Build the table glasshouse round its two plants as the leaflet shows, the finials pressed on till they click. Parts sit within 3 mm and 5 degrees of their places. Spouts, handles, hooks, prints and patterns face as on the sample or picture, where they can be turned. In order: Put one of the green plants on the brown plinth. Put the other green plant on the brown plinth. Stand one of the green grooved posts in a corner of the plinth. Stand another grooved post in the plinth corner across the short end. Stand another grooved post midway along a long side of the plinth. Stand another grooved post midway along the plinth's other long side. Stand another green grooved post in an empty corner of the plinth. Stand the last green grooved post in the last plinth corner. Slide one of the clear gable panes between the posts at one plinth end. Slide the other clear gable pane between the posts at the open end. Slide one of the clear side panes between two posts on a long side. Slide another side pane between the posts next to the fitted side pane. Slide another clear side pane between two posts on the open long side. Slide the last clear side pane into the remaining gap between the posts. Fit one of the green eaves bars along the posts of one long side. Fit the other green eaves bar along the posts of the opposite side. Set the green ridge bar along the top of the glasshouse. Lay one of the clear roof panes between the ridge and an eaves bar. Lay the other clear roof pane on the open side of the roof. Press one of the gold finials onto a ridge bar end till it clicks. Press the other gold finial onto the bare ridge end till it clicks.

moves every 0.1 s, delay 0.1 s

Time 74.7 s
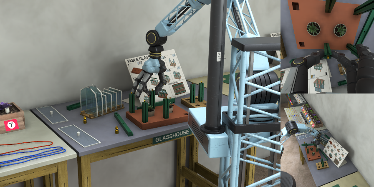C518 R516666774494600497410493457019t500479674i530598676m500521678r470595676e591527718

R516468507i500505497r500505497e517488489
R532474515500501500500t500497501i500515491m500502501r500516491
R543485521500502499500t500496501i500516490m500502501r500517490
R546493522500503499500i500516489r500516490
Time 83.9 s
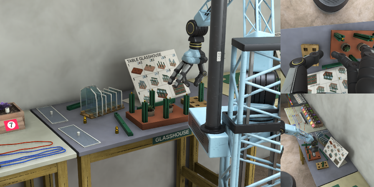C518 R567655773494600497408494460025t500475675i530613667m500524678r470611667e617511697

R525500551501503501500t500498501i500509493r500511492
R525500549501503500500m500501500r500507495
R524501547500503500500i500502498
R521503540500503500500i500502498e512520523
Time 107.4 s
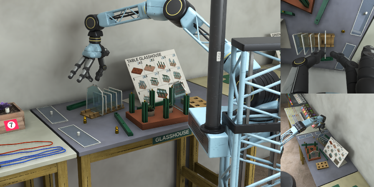C518 R441649778495600494428492431017t500479675i530616665m500519678r470624657e542560724

hold
Ri500505496
Ri500505496
Ri500505496
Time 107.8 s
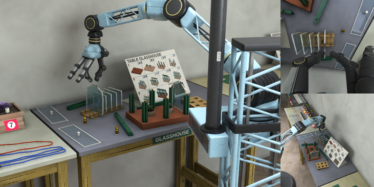C518 R441649778494600494428492431017t500479675i530619662m500519678r470624657e543560724

Ri500504496
hold
Ri500503497
R501503502499499501500
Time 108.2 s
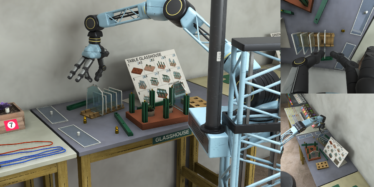C518 R441649778494600494428492431017t500479675i530622660m500519678r470624657e543560724

R503507503498498502500
R504513505498498503500i500504496
R504517504498499503500e509509512
R502518502498499502500i500504496e505510510
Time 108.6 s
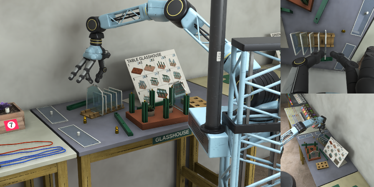C518 R441652779492599492430489430017t500479675i530622659m500519678r470624657e544561726

R501517501i500503497e501507506
R500513500e499504503
R501510500e500503502
hold
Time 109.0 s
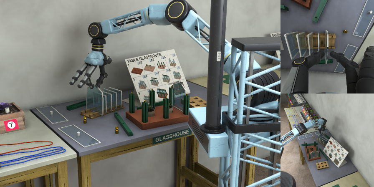C518 R442660779490599490431486429017t500479675i530621660m500519678r470624657e545564729

Ri500503497
hold
hold
R500500500t500501500i500504496m500499500
Rt500504500m500496500
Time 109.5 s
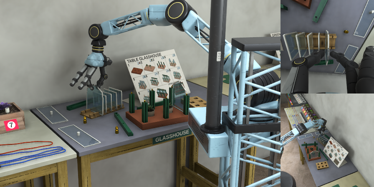C518 R442661779490599490430486429017t500479675i530620661m500519678r470624657e546565729

Rm500496500
Rt500504500m500496500
Rt500504500m500495500
Rt500504500
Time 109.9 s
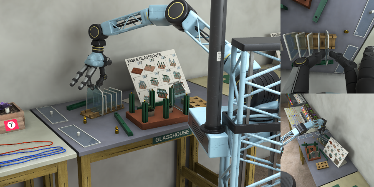C518 R442661779490599490430486429008t500483675i530620661m500515678r470624657e545565729

Rt500504500m500495500
Rt500504500m500495500
Rt500501500m500499500
Rt500504498i500504497m500493496r500498501
Rt500509496i500500499m500485493r500493506
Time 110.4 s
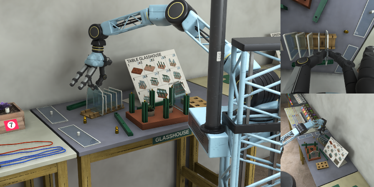C518 R442661779490599490430486429001t500486676i530620661m500511679r470624657e545565729

Rt500513494i500496504m500479489r500492506
R500499500i500492506m500480490r500492506
R500494500t500513494i500492506r500492506
R500488500i500492505r500492505
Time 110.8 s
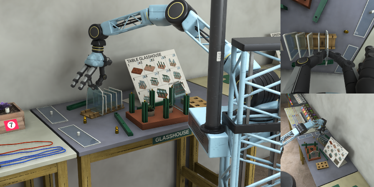C518 R442661779490599490430486429000t500488675i530617664m500509677r470616664e545565729

R501477499i500492505r500492505
R503468498i500492505r500492505
R507458495500501500500i500492505r500492505
R514453491500503499500i500492505r500492505
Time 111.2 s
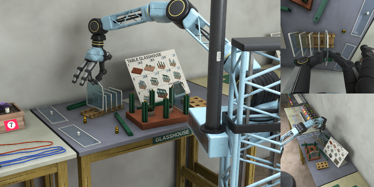C518 R442652779490599491431486429000t500488675i530607670m500509677r470607670e546561728

R523455486500504499500i500492504r500491504
R531463481500505499500
R538473477500507499500
R542481473500508498500i500497501r500498501
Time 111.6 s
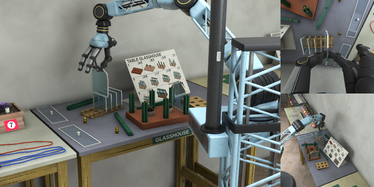C518 R451634774491599492427488433000t500488675i530597675m500509677r470596675e556545722

R545488472500507498500
R546492472500507499500
R547493472500508499500
R546493471500508498500
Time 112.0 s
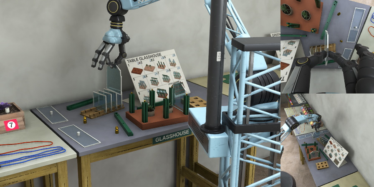C518 R470628762491599494419489442000t500488675i530595676m500509677r470595676e572527711

R544495472499508498500
R542497475499507498500
R536499479500506499500
R527500483500505499500
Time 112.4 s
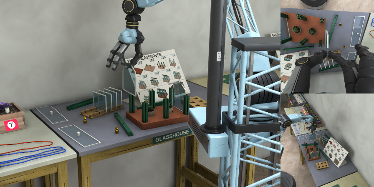C518 R489626751492600496413491452000t500488675i530594676m500509677r470594676e585513697

R517503489
R510505494499501499500
hold
hold
